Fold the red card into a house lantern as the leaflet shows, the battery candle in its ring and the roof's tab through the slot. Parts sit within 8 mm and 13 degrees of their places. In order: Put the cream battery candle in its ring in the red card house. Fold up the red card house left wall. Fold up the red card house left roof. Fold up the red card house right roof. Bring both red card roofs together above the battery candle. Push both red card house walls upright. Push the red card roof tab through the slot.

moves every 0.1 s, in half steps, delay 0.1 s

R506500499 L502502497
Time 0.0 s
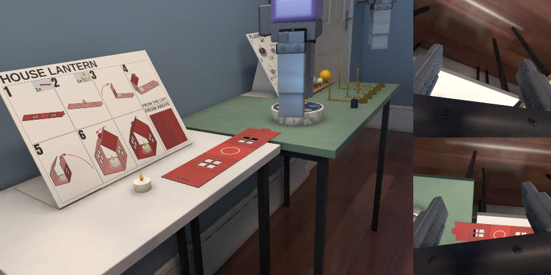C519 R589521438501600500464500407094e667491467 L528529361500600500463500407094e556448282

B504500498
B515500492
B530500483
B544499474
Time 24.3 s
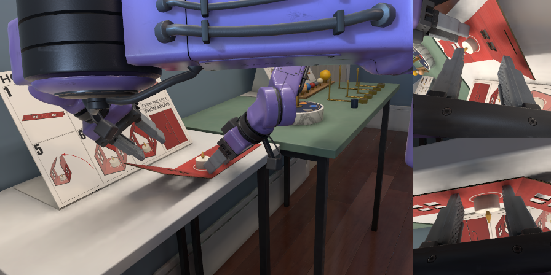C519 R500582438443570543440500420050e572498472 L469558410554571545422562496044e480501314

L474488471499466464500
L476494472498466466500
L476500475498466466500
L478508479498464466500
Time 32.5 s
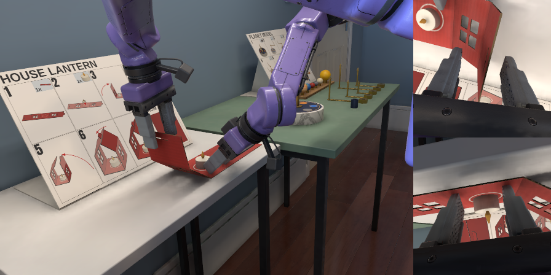C519 R500582438443570543440500420050e572498472 L474558419510599514441517421050e486481333

R504504501 L498496499e483548480
R515490496496498495500 L502484497e490524483
R526478495493494490500 L511468496502500501500e496498482
R530470503489484482500 L523452492e501476478
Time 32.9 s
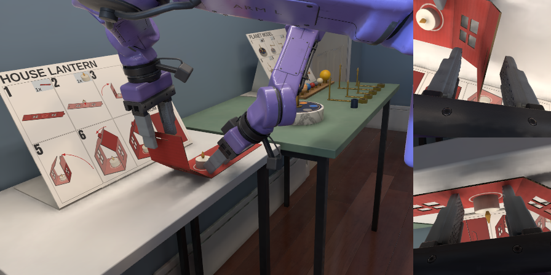C519 R501581438444571542441500420050e574496473 L473557419510599514441517421050e484486330

R528470513485478474500 L540446490502500504500e503466475
R523478522484472468500 L556448492502500504500
R521482525482470467500 L570460497501500506500
R519482529484466468500 L579470501501500506500
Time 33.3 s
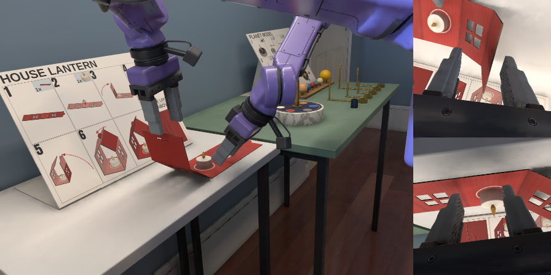C519 R506577440450582529451501413050e583490479 L480548417508598516441517421050e484480326

R519482531485466469500 L582482503502498507500
R519484534488464469500e549488521 L583496509504498511500e511474506
R520486537490462470500 L575514513507498515500e509482514
R518486540493460472500 L563532522509500522500e511486526
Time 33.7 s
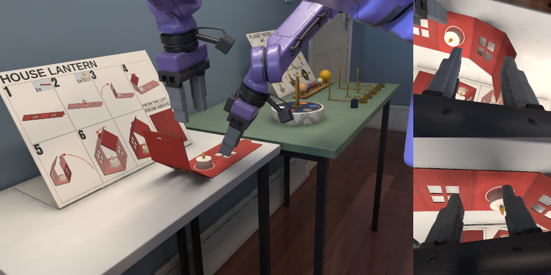C519 R509574445462592513469501405050e592487483 L493545418502598517441515421050e486475327

R519486541495458474500 L548546526509498524500e512490534
R520488544498458476500 L534556528513498527500
R520490547500456480500 L524562528513498527500
R520492550501454486500 L519564529511498528500
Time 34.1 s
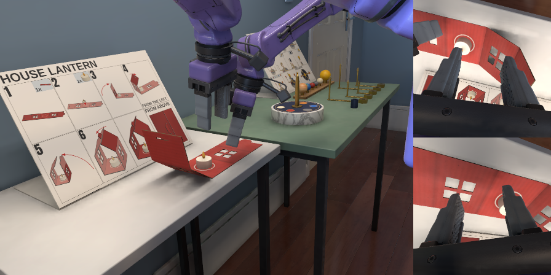C519 R512572452474597502493500400050e597487485 L501553422488597523440512421050e489473333

R519494551500452493500 L516566529511498528500e519504559
R518496553500452497500 L515564531511498528500e519510561
R518496553500452503500 L510562530513498529500e521516563
R518498553498452509500 L502560531513498529500e523520564
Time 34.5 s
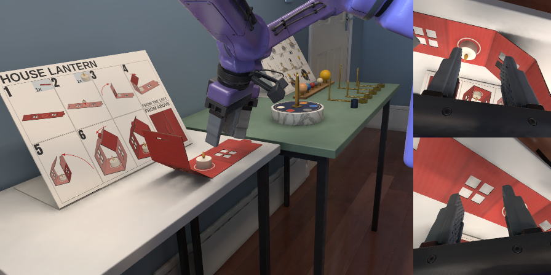C519 R515571461479598496520500402050e604490487 L504564427473592529440507421050e492475343

R516498552495454514500 L493560532513498529500
R515500551493456517500 L484556535513498529500
R514502548490458520500 L478552536511498528500
R512502544488460523500 L472546534511498526500
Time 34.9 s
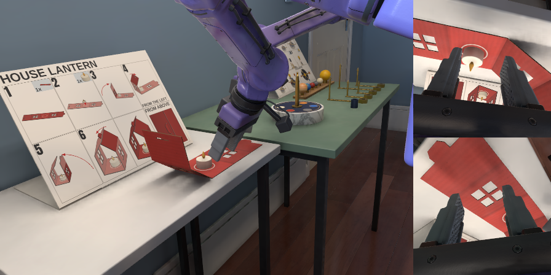C519 R518570469474596487545500411050e613494489 L503574432458584535440503420050e497479353

R512504541484462525500 L474536528509498522500
R510506537481464526500 L483522517
R508510533478464526500
R505514526477466525500
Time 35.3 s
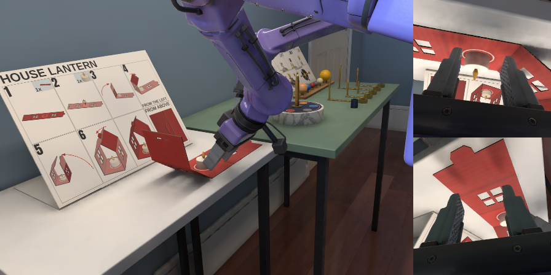C519 R520571476465589471563500423050e621499489 L500579437449577538440500420050e499483358

R503520522474468525500e508542499
R501526516471470526500
R500528510473474523500
R499518504483482517500
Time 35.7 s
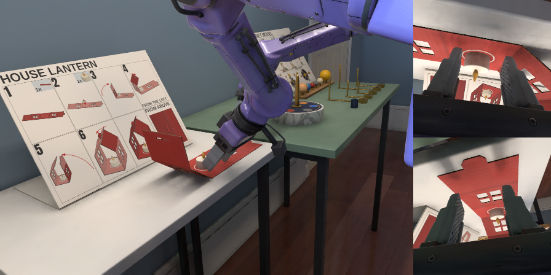C519 R521575479460578452577499436050e621506489 L499579437449577538440500420050e499483358

R499508502
hold
hold
hold
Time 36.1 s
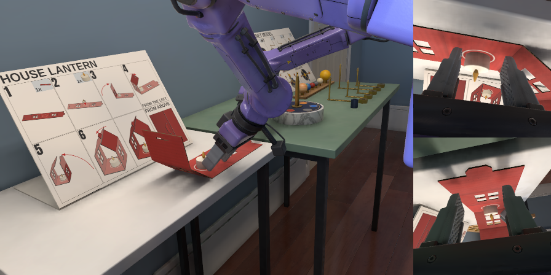C519 R521576480459573445580500440050e620508489 L499579437449577538440500420050e499483358

hold
hold
hold
L500500497
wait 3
R503518500 L498508503
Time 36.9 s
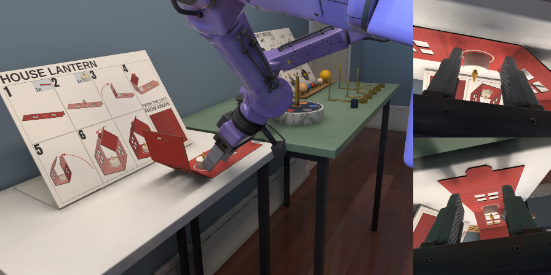C519 R521576480459573445580500440050e620508489 L499580437449577538440500420050e499483358

R503534500 L496514505
R503540500 L497520508
R500532500 L499518504
R500518500
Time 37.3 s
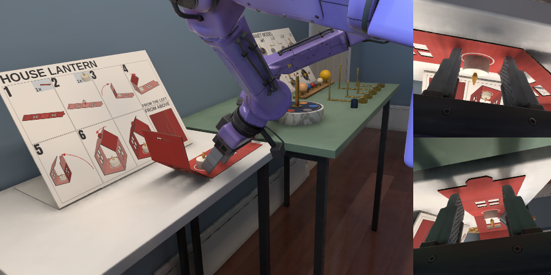C519 R521581480459573445580500440050e619509489 L499582437448577538440500420050e499485359

L500508500
hold
hold
R500506500501500498460
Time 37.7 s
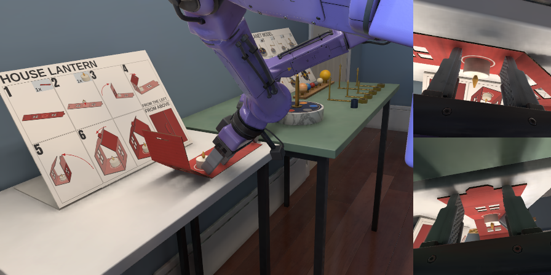C519 R521582480459573445580500440050e618510489 L499582437448576539440500420050e499485359

R500506500501500498460
R497506500501500498470
hold
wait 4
R498494499512500491500
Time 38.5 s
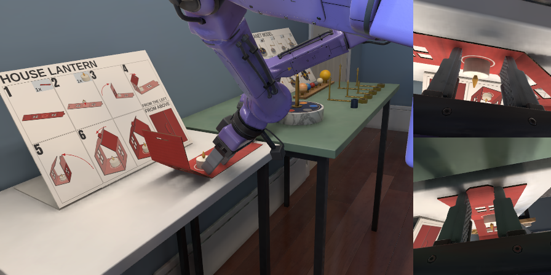C519 R522582480459573445580500440031e618510489 L499582438448576539440500420050e499485359

R497482498523500482500
R495472496536500474500
R492466494537500473500
R492468491539500471500
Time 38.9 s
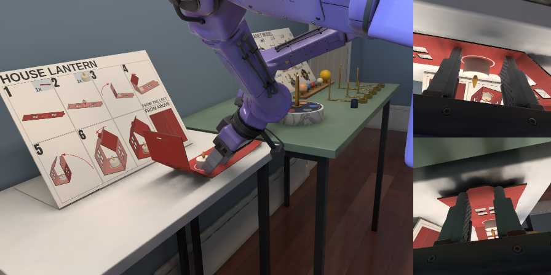C519 R521579479469585459580500440031e616504489 L499582438448576538441500420050e499485359

R490468490539500471500e458460496
R489464487539500471500
R488458486539498471500
R486452482539498471500
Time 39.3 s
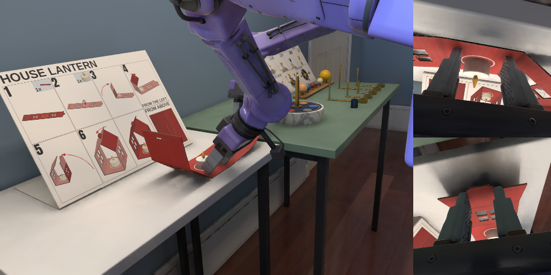C519 R520573478484597479580500439031e609496488 L499582438448576538441500419050e500485360

R484448478539498471500
R482448474539498471500
R479450472539498471500
R477454468539498471500e412452455
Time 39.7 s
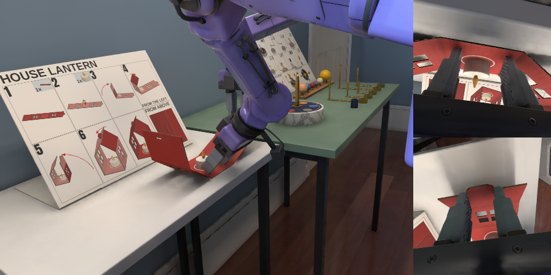C519 R517564474501600502579500439031e596486484 L499582437448576538441500419050e500485360

R475456467539498471500
R473460463539498471500
R471462461537498473500
R469466457537498473500
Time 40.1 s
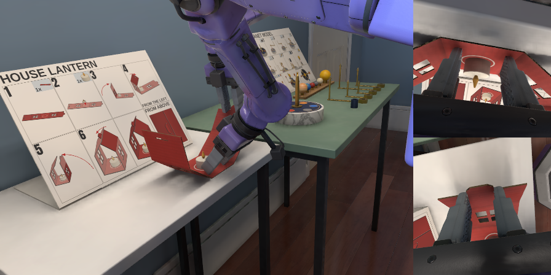C519 R513557469519595524579500439031e580479474 L499582437448576538441500419050e500485360

R468468456537498473500
R464474454539498471500
R463476453539498471500
R462482450539496471500e415518386
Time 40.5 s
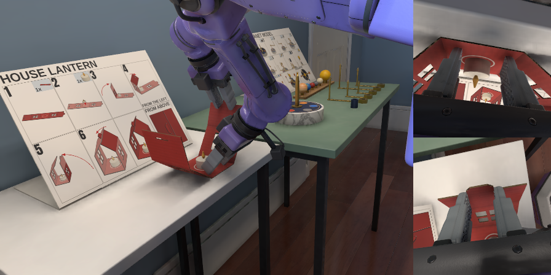C519 R508552462535583544579500439031e564475457 L499582437448576538441500419050e500485360

R462486450537496473500
R462492450539496474500
R464496451536496474500
R473498463526496482500
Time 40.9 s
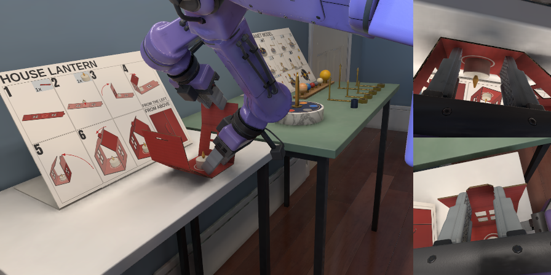C519 R503550455546567559579499439031e554479442 L499582437448576538441500420050e500485360

R484502481513496492500
R504506508502498501500
R520514530494498505500 L500508500500502500500
R533526549488498509500e529472576
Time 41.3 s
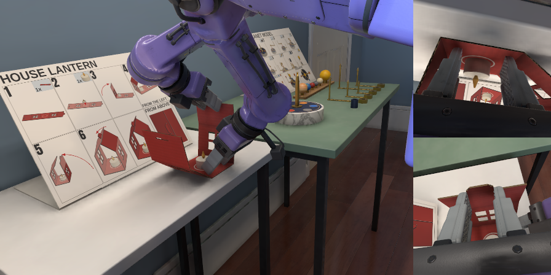C519 R502550453549559564580500440031e550484434 L499582437448576538441500420050e499485360

R542540558484498511500e536478593
R544556562481500513500
R540566557479500512500
R533572547480502510500
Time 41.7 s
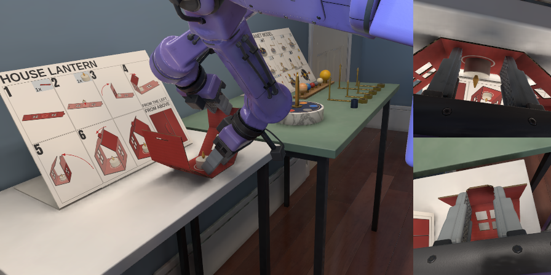C519 R509557463543568560581501441031e557481449 L499582437448576539440500420050e499485359

R527570535484502508500
R518560523488502506500
R511542516488502506500e513520532
R509516512483502510500e526506542
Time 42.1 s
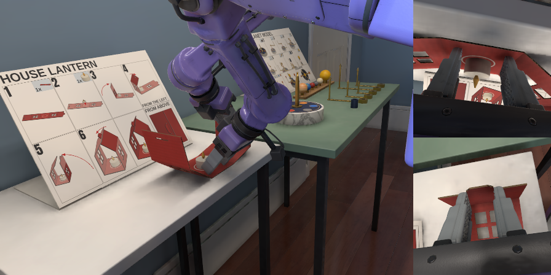C519 R512567467539574554580501441031e560483455 L499582437448576539440500420050e499485359

R509494512477502515500
R509478514469502519500
R509472512463502523500
R509470512462500524500
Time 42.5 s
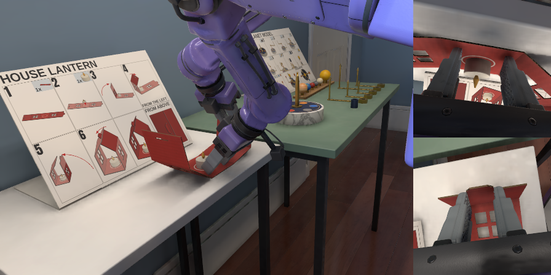C519 R514565469530586541580501440031e570481466 L499582437448576539440500420050e499485359

R506474509464500526500
R504480505475502517500e555502543
R502490504487502508500e528506523
hold
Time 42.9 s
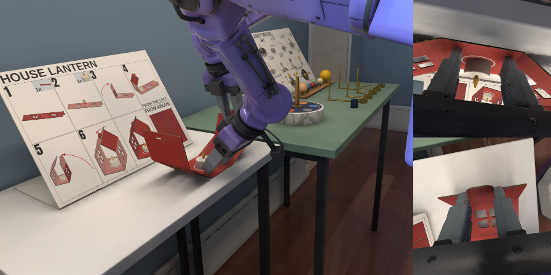C519 R514562470519595527580501440031e580480474 L499582437448576539439500420050e499485359

hold
hold
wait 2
R499502502500502497520
hold
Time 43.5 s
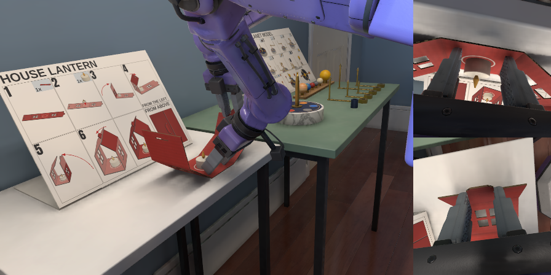C519 R515561470518595526580501440033e581481475 L499582438448576539439500420050e499485359

hold
R500500500500500500500
R502498501499502502500 L501506498
R504490505490512503500 L511494488498498496500e494494491
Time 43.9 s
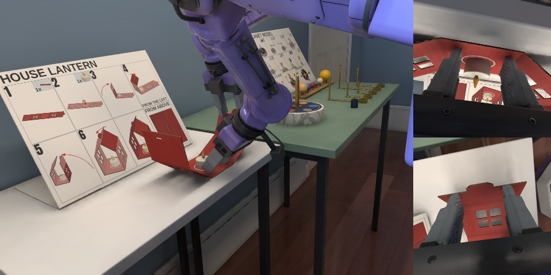C519 R515561471519595526580500440051e581481475 L499582438448576539440500420050e499485359

R506480509483524503500 L525482476498500493500e491480481
R508470513476534502500 L531468461493500482500e480468460
R511468513473538503500 L528458451490502470500
R512470514472540504500 L522456444484504461500
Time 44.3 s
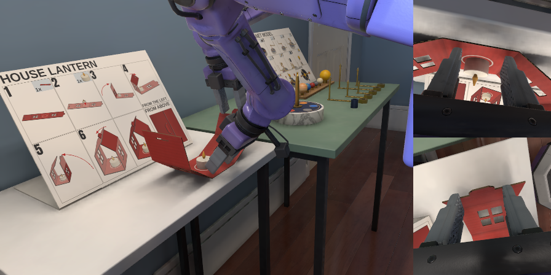C519 R516558472520597514571495430051e584480477 L502579433452580538440502420050e497481354

R513476517472540504500 L516458445482504457500
R513482519472540504500 L510460443479504455500
R518488523472538504500 L505462439478504456500
R519494524472538504500 L493460428474504458500e468494415
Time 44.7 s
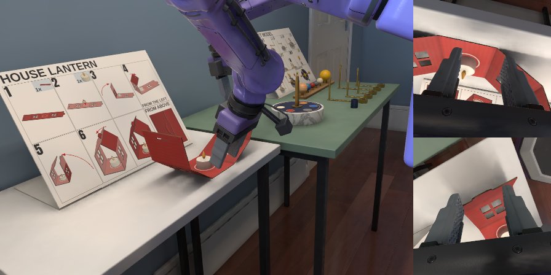C519 R518554475519598494554485417051e590480480 L505572424474592529439507421050e491476341

R521498525472538504500 L480458416471502461500e469500410
R520502527472540504500 L460458406475502467500e471506401
R518506526472540504500 L442462397480502473500e477504393
R517510525472540504500 L429466393491502481500e481510377
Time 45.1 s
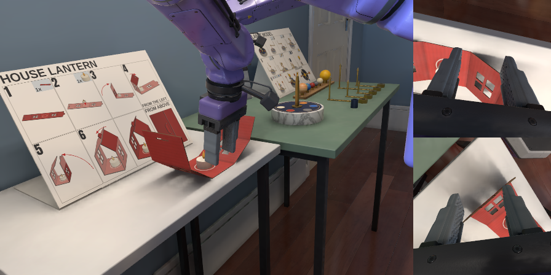C519 R521554478513596477538474411051e595482483 L502566412492598517440508421050e487476330

R516514519472538504500 L425470395503502485500e489516360
R514520515472538504500 L425476413517502483500e494536356
R511524513472540504500 L426484438529502481500
R507528510472540504500 L433496473535502476500
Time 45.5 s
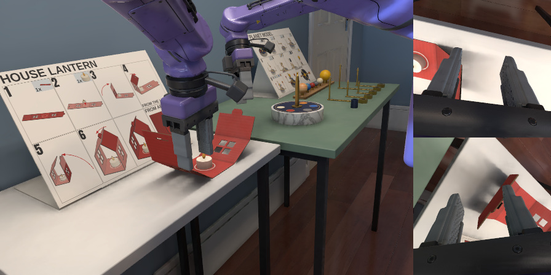C519 R524556482502591458516458411051e602488486 L488560395504598519440517422050e484481302

R504532508472540504500 L440508503537502473500
R502534507472538504500 L447516528537502470500
R502538504472538504500 L454520543537502470500
R502536504472540504500 L457520548537502470500
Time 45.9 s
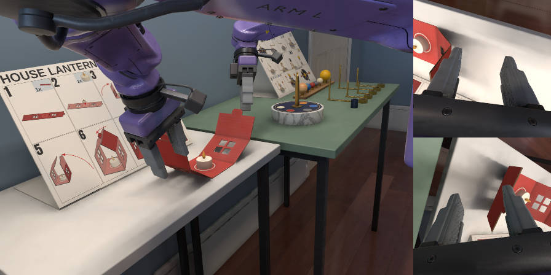C519 R524562484489583445497444417051e607493488 L479561395519590538443542429050e483491295

R500536500472540504500 L462518549535502469500
R500532497472540504500 L466516547535502469500
R496530495474538505500e535534506 L470512547535504466506
R493526490474538505500 L473510547533504465500
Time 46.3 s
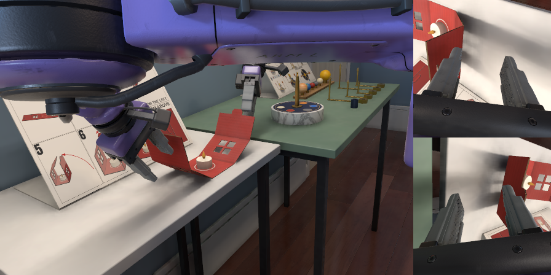C519 R524567483473573437481432429051e612498489 L473564403535576554452565440052e481501299

R489524484472540504500 L475508544532504467500
R485518479472540504500 L482504531523502475500
R482514477475538504500
R489508482483526503500
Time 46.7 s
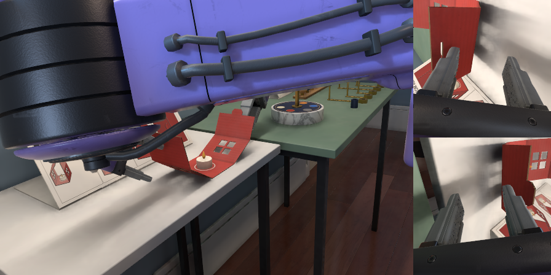C519 R522571481457562434469421447051e618502489 L469566410549559564464581453056e481509305

R493504490490514503500
hold
hold
R500500500
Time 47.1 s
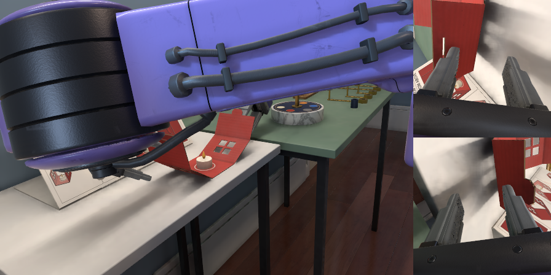C519 R521572479450557435466418455051e619503489 L469565410550558565465582454056e481509305

hold
R496494489497500500500 L507498508503500500500e501506498
R483486475496500502500 L517492520504500498500e500512507
R471478459494500505500 L527488535506500495500
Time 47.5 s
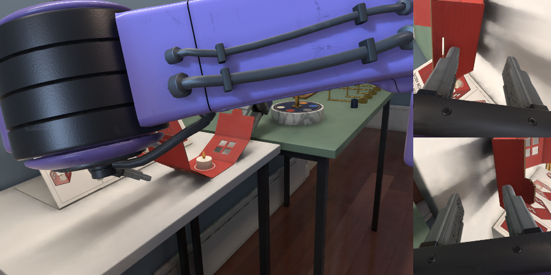C519 R521572479450557435466418455051e619503489 L469565410549558565465582454056e481509304

R464472448492500507500 L534482542509500494500
R462470444491500506500 L536482546510500493500
R460470443490500507500 L539484548510500493500
R460470443490500507500 L538486550510500493500
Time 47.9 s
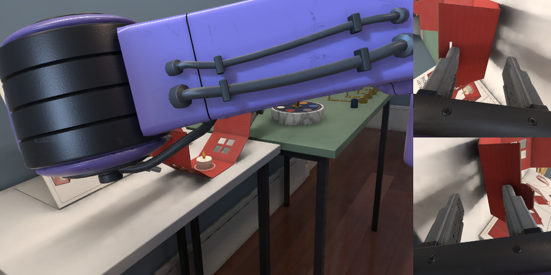C519 R515567470448552432469414459051e616502489 L474563417552553568468585458056e481512308

R458474442490500507500 L538488550510500493500
R459476440490500507500 L539488548510500493500
R458478439490500507500 L539490548510500493500
R462480444492500507500e475514497 L537494544509500494500
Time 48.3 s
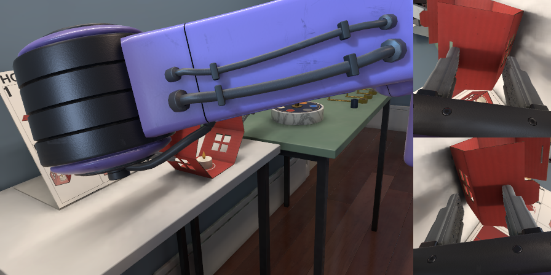C519 R508563461446545429472411464051e612503489 L481561426554546570472589463056e481513312

R467482451492500507500e480512497 L530496540506498495500
R476488465 L521496528505498496500
R485492479
hold
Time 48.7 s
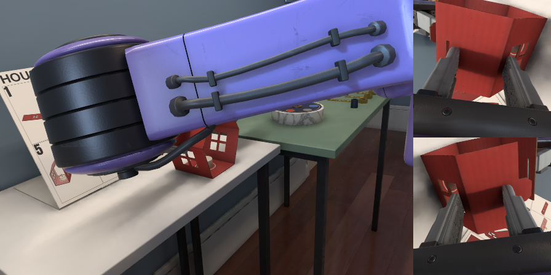C519 R502561453445541427475409467051e609504489 L486560432555542572475591466056e481515315

hold
hold
hold
R496500495506500495500 L503498500505500496500
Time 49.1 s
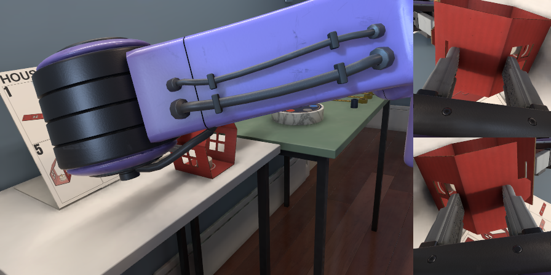C519 R502560453445541427475409467051e609504489 L486560432555542573475591467056e481515315

R492500487513500489500 L503498500509500494500
R487500481519500487500 L503498500508500493500
R487502478522500484500
R487502478522500484500
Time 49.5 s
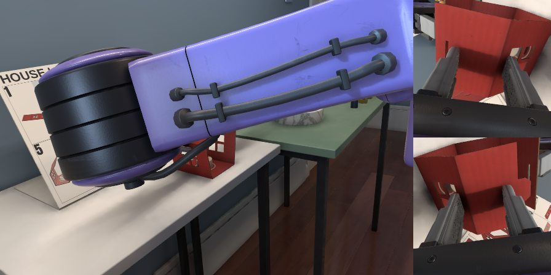C519 R500560450448550431470414460051e606499488 L486559432556537574478593470056e482517314

R489500482521498485500
hold
R495500494506500495500
hold
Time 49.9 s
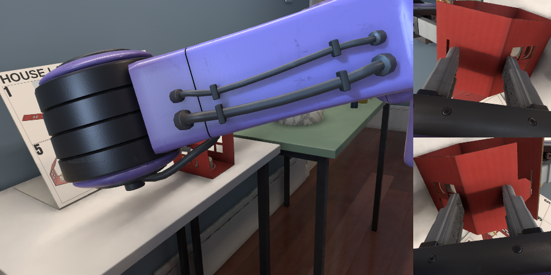C519 R498560448452559436464420452051e602494487 L486559432556537574478593470056e482517315

hold
hold
hold
L503500502
L505500506
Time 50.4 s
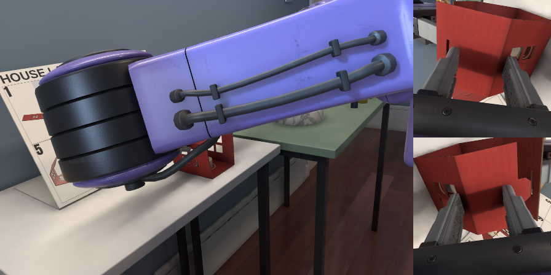C519 R498560448452560436464420453051e602494487 L486559432556537574478593470056e482517315

L508500509
L507498510
L507498510
L507498510
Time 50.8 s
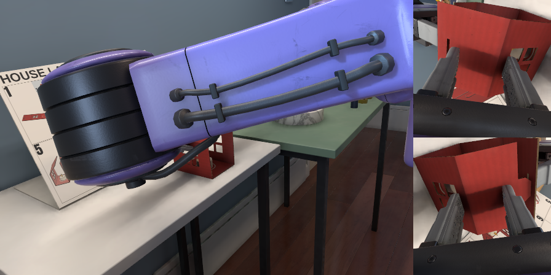C519 R498560448452560436464420453051e602494487 L488559434556537574478593470056e482517316

L510500510
L510500510
L510500510
L507498510
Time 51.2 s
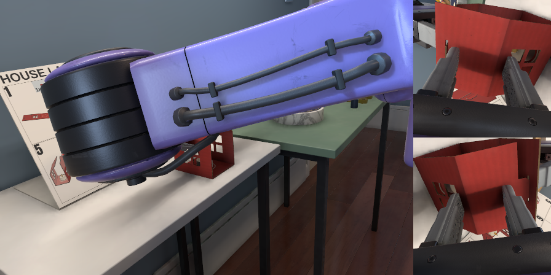C519 R498560448452560436464420453051e602494487 L489559435556537574478593470056e482517317

R500500500
hold
hold
L502500501
hold
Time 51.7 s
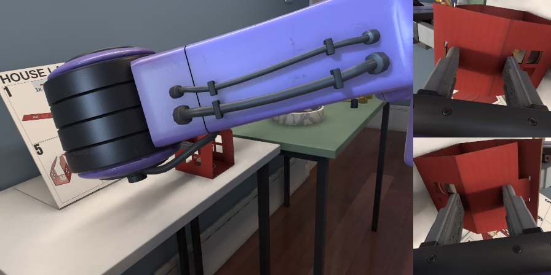C519 R498560448451559436464420453051e602494487 L490559436556537574478593470056e482517318

hold
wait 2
L498500499498500503500
L495502496492500507500
L496502495487500511500e496480502
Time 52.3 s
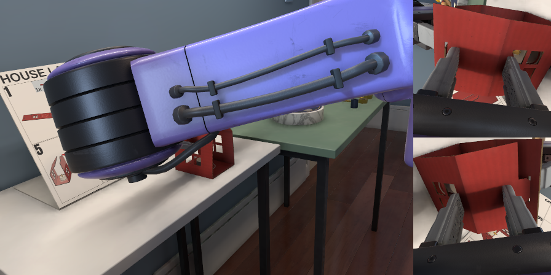C519 R498560448451559436464420453051e602494487 L490559436556538574477592470056e482516318

R501502498 L496502495484500511500
L500500497484500511500
L498502499484500511500
L502502501484500511500
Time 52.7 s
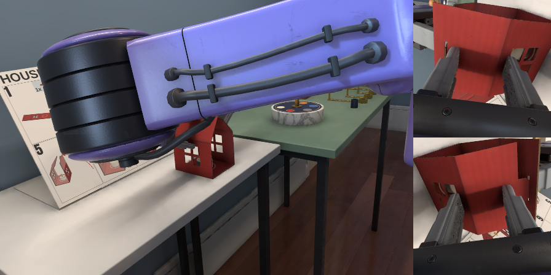C519 R498561448452560436464420453051e602494487 L489560435553547570471588462056e481511318

L500502503484500511500
L500502503484500511500
L502502501483500513500
L503502502483500513500
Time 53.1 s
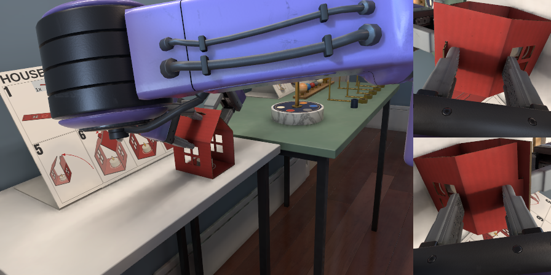C519 R499561448452560436464420453051e602494487 L489560436550557566466582455056e481506321

L503502502484500511500
L503504502490500507500
hold
R498500499
